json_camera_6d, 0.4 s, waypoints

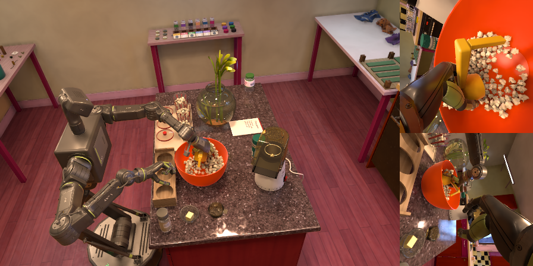R -138 206 1439, 76 52 39, 31 -81 50, 42, tips 15 19 124, 24 75 125, 6 76 125, -10 40 66, -21 39 59. L 6 118 1748, -13 45 88, -99 -16 -6, 67, tips 17 -6 125, 21 -88 126, 4 -89 125, -13 -90 121, -28 -85 109. Base. Camera 2267, -7 -74 -66
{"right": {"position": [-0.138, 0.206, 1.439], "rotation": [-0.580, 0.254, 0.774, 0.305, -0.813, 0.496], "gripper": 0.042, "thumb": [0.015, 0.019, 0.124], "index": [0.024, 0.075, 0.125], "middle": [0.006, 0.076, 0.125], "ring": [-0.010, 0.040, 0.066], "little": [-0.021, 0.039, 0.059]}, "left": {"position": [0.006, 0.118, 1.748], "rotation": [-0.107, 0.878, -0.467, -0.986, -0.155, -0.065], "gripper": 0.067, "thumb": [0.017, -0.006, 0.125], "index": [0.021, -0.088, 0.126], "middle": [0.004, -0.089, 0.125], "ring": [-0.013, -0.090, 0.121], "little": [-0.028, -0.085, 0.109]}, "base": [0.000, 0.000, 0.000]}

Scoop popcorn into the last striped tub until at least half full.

{"right": {"position": [-0.138, 0.205, 1.439], "rotation": [-0.580, 0.255, 0.774, 0.305, -0.813, 0.496], "gripper": 0.042, "thumb": [0.015, 0.018, 0.124], "index": [0.024, 0.075, 0.125], "middle": [0.006, 0.076, 0.125], "ring": [-0.010, 0.040, 0.066], "little": [-0.021, 0.039, 0.060]}, "left": {"position": [0.009, 0.082, 1.713], "rotation": [-0.047, 0.974, -0.220, -0.999, -0.050, -0.007], "gripper": 0.053, "thumb": [0.017, -0.038, 0.121], "index": [0.021, -0.072, 0.125], "middle": [0.004, -0.080, 0.125], "ring": [-0.012, -0.085, 0.122], "little": [-0.028, -0.085, 0.109]}, "base": [0.000, 0.000, 0.000]}
